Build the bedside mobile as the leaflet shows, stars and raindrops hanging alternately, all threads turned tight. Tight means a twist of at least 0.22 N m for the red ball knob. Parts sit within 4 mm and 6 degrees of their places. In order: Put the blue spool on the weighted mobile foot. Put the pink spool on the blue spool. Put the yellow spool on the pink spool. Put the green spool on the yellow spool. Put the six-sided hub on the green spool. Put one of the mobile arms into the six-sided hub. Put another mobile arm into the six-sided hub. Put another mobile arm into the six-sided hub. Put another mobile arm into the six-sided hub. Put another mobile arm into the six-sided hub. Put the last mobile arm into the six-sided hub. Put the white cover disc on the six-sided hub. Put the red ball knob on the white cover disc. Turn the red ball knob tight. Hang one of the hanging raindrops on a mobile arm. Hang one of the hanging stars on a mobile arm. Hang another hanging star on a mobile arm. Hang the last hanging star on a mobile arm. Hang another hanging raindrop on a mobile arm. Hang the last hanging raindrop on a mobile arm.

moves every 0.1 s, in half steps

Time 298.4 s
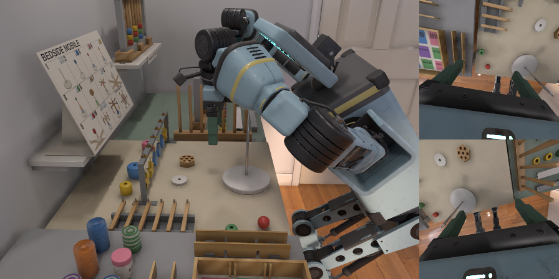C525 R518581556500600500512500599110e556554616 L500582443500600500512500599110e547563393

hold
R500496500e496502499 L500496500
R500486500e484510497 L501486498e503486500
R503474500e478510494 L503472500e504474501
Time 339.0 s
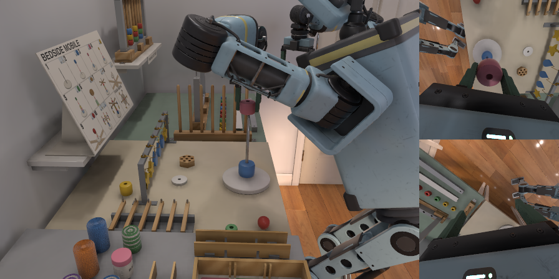C525 R587582597500600500577500436110e661539615 L527588499498600494405500530049e492526435

L511502539
L511506533500502500500
L507512519
L502518507
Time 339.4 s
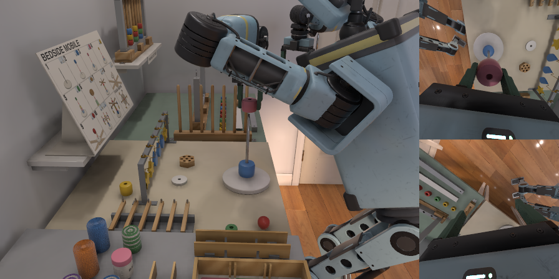C525 R587582598500600500577500436110e661539615 L529589506498600493405500531049e492525443

L499522502e499506507
L500526500e499506507
L500534500e496512507
L500542500e494518510
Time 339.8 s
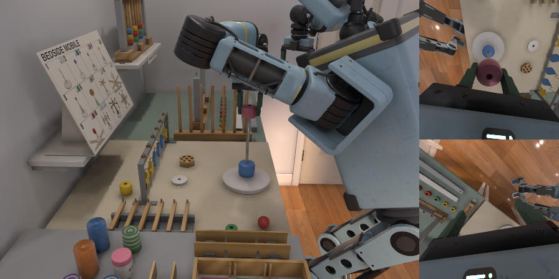C525 R587582597500600500577500436110e661539615 L529595506498600493405500531049e491527445

L500542500497500500500e494518516
L498538499490500502500e499510526
L500534497478500507500
L500530497467500511500
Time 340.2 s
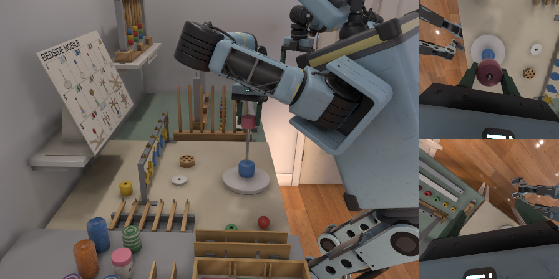C525 R587582597500600500577500436110e661539615 L529604506495599485405500531049e491530451

L500528497458500514500
L498526496457500516500
L498524496457500516500
L500524497457500513500
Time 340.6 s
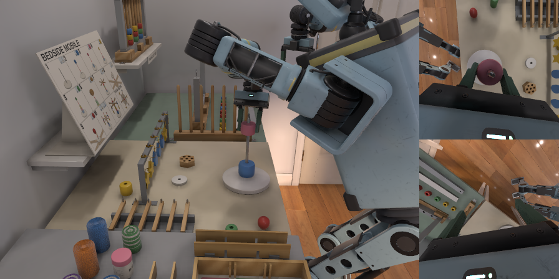C525 R587582597500600500577500436110e661539615 L528609505486590458405500531048e497532471

L500524497457500513508
L498524496457500516500
L500526497461500514500
L500528497468500509500e531534553
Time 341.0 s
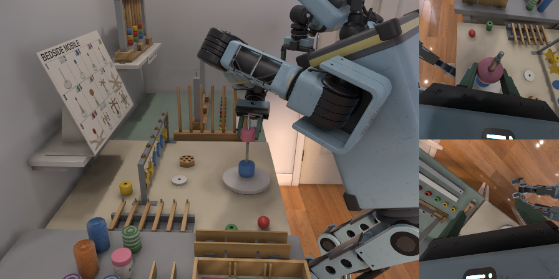C525 R587582597500600500577500436110e661539615 L528615505477567429405500530048e504540487

L500536497482502506500
L501546498
L500560500500500500500
L498566499
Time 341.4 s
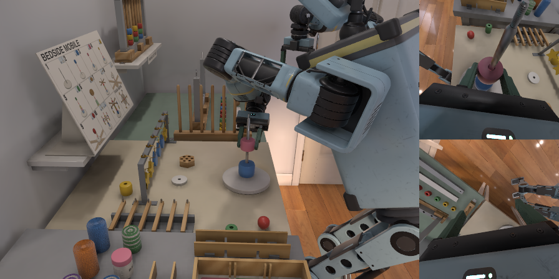C525 R587582597500600500577500436110e661539615 L528626505475560424405500531048e507548493

L500554500500500500500
L501540498
L500528500
L500520500
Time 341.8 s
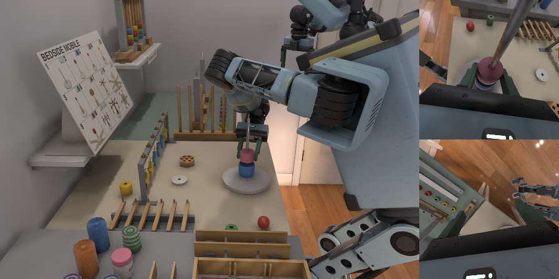C525 R587582597500600500577500436110e661539615 L528635505475560424405500531048e508555495

L500510500
hold
hold
L500500500500500500518
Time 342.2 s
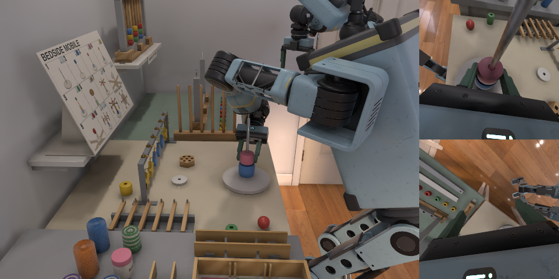C525 R587582597500600500577500436110e661539615 L528636505475560424405500531048e508556495

hold
hold
hold
L502498501
L507486517
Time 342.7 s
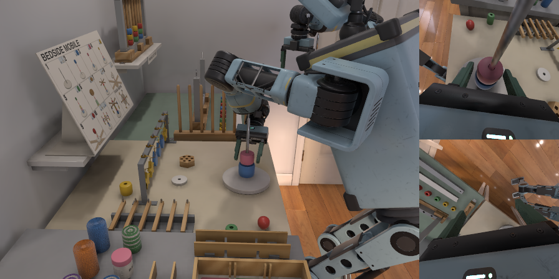C525 R587582597500600500577500436110e661539615 L528636505475560424405500531066e508556496

L510472535
L506462545503498500500
L496456547507500498497
L470454543513506498500
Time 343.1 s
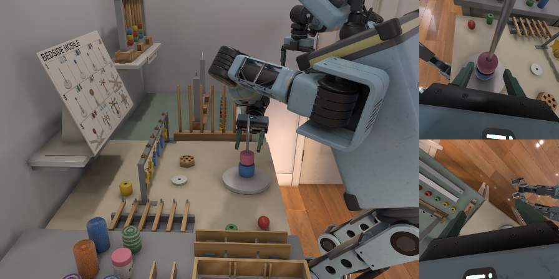C525 R587582598500600500577500436110e661539615 L529629514476562425405500531064e511552498

L444456534520516499497
L416462517526528501500e471438457
L398466502527540502497
L392472491526546504500
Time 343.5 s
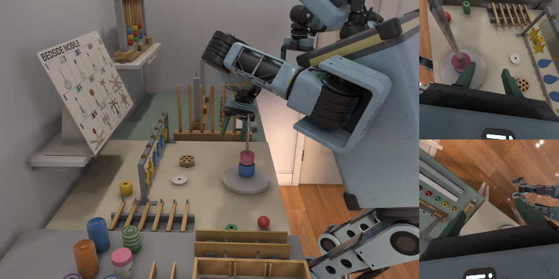C525 R587582597500600500577500436110e661539615 L512620518463574444413493548058e505540488

L391476485529548504500
L392476484530548502500
L395478483528548501500
L398480483528546498500e452500360
